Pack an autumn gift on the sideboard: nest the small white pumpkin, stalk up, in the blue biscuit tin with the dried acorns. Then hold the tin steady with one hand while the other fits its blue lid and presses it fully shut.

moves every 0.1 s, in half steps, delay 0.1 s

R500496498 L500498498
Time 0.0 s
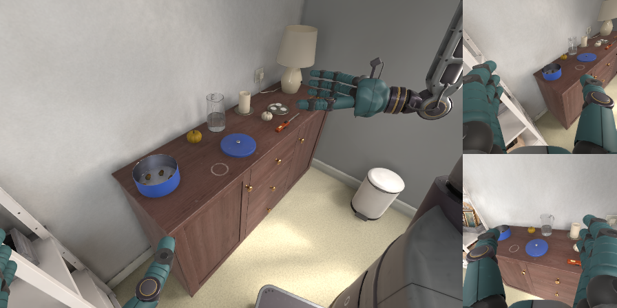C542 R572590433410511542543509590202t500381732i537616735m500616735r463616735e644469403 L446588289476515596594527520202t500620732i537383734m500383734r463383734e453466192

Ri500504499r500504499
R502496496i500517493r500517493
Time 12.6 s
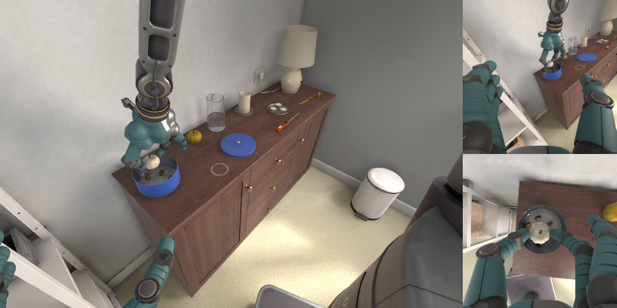C542 R432631391470593522558500581048t500460732i537624732m500536734r463624732e506453345 L445588289475515596594527520202t500620732i537383734m500383734r463383734e454465191

R504498502
hold
hold
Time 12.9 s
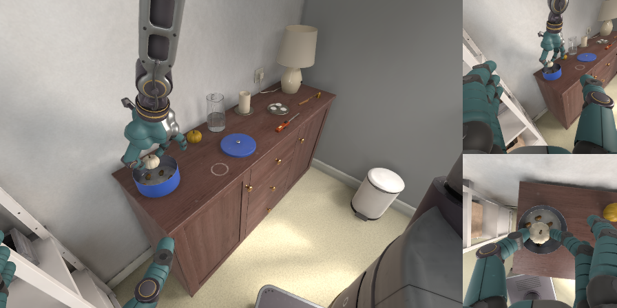C542 R432631391470593522558500581048t500460732i537624732m500536734r463624732e506453345 L445588289476515596594527520202t500620732i537383734m500383734r463383734e454465191

hold
R502514500
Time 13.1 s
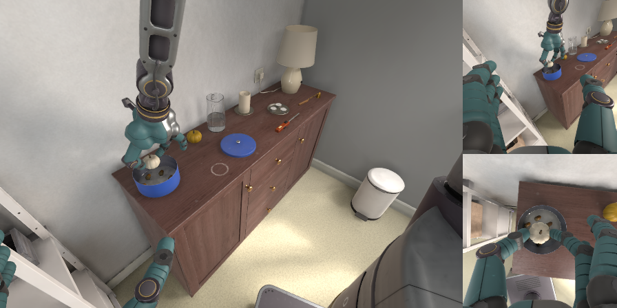C542 R432631391470593522558500581048t500460732i537624732m500536734r463624732e506453345 L445588289476515596594527520202t500620732i537383734m500383734r463383734e454465192

R502534500
R504552500
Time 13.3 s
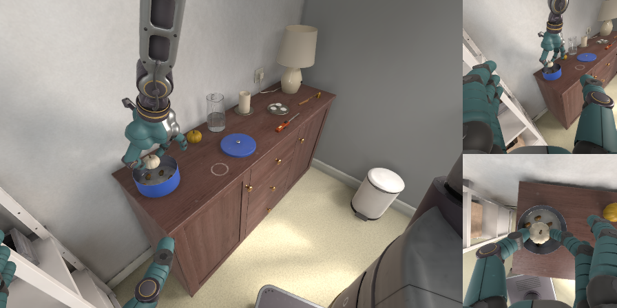C542 R432635391470593522558500581048t500460732i537624732m500536734r463624732e504456345 L445588289475515596594527520202t500620732i537383734m500383734r463383734e454465192

R502556500
R502550500
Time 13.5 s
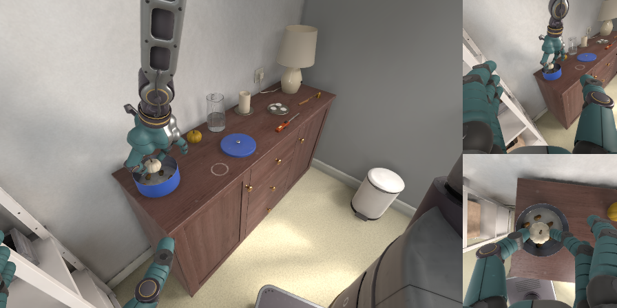C542 R432641391470593521558500581048t500460732i537624732m500536734r463624732e501461344 L445588289475515596594527520202t500620732i537383734m500383734r463383734e454465192

R502540498
R502528498
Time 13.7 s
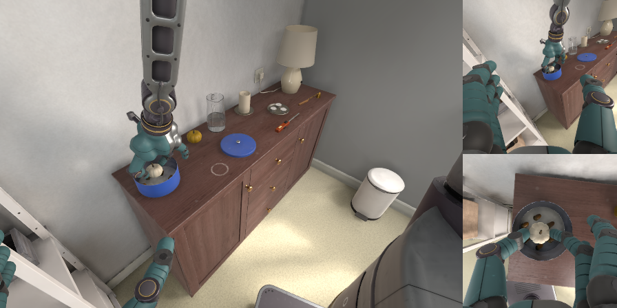C542 R432645392470593521558500581048t500460732i537624732m500536734r463624732e498465344 L445588289475515596594527520202t500620732i537383734m500383734r463383734e454465192

R504520498
R502516500
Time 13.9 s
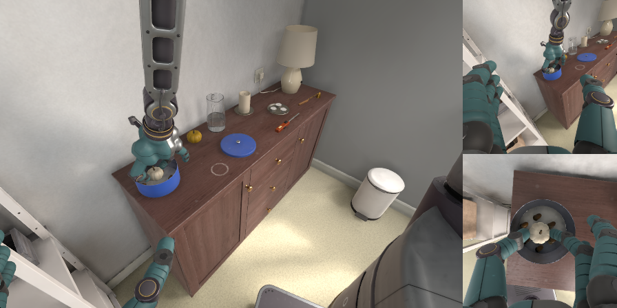C542 R432648391470593522558500581048t500460732i537624732m500536734r463624732e497467343 L445588289475515596594527520202t500620732i537383734m500383734r463383734e454465191

R502514500t500506499m500489497
R504508500t500502499m500496499
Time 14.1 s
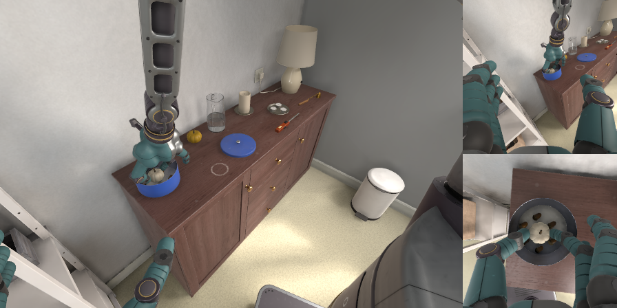C542 R432650391470593522558500581048t500460732i537624732m500536734r463624732e496469342 L445588289475515596594527520202t500620732i537383734m500383734r463383734e454465191

R502502500500498500500t500499500m500501500
Rt500498500m500501500
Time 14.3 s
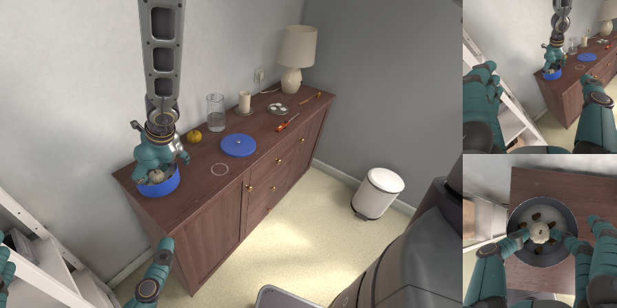C542 R432651391469593521558500581049t500460732i537624732m500537735r463624732e496469343 L445588289476515596594527520202t500620732i537383734m500383734r463383734e454465192

Rt500498500m500501500
hold
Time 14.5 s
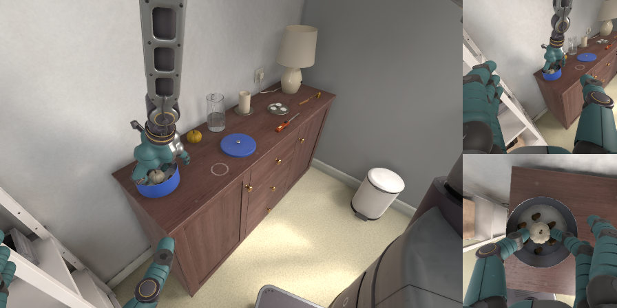C542 R432651392469593521558500582052t500459732i537624732m500538735r463624732e496469343 L445588289476515596594527520202t500620732i537383734m500383734r463383734e454465191

hold
R502498498t500498500
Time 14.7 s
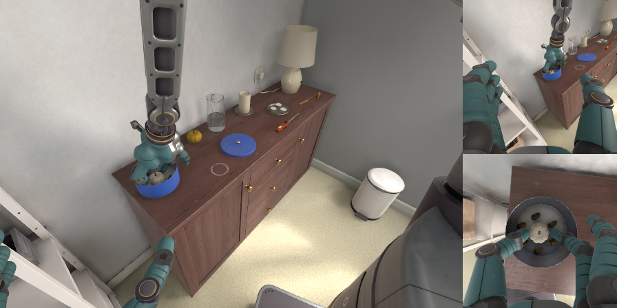C542 R432651392469593521558500582052t500459732i537624732m500538735r463624732e496469343 L445588289476515596594527520202t500620732i537383734m500383734r463383734e454465191

hold
R502492500 L502504510
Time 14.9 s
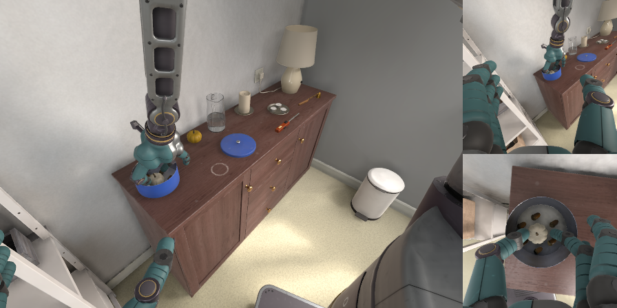C542 R432651391469593521558500582052t500458732i537624732m500538735r463624732e496469343 L445588289476515596594527520202t500620732i537383734m500383734r463383734e454465191

R502480500m500501500 L499514526500502500500
R502466502i500505498r500505498 L495526548498502498500
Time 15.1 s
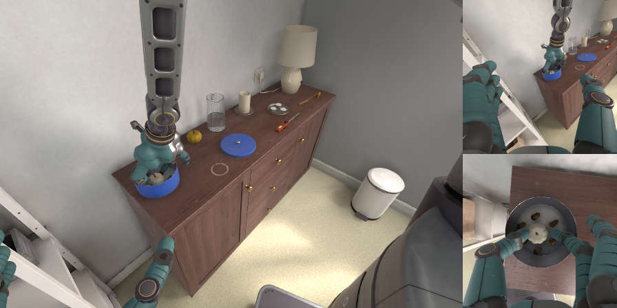C542 R432651391469593521558500582053t500457732i537624732m500538735r463624732e497468343 L445589290476515596594527520202t500620732i537383734m500383734r463383734e453467193

R502458502t500500501i500520490m500501500r500520490 L490538568498502498500
R504454500i500522488m500501500r500522488 L490548584498502496500
